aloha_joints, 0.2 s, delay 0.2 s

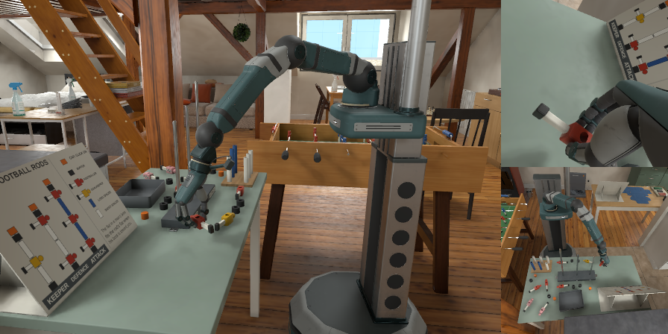R joints -38 70 64 24 0, 579 422 70, -21 -16 -97, 76 59 -26, 19, tips 16 29 124, 21 61 125, 4 63 125. Torso joints 696. Base. Camera 396 1366 504, 4 -96 -28, -100 -4 0
[-0.660, 1.225, 1.111, 0.424, -0.004, 0.19, 0.016, 0.029, 0.124, 0.021, 0.061, 0.125, 0.004, 0.063, 0.125, 0.696, 0.000, 0.000, 0.000]

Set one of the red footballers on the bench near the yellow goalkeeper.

[-0.677, 1.368, 0.945, 0.442, -0.002, 0.04, 0.017, 0.040, 0.121, 0.020, 0.052, 0.123, 0.004, 0.059, 0.124, 0.696, 0.000, 0.000, 0.000]
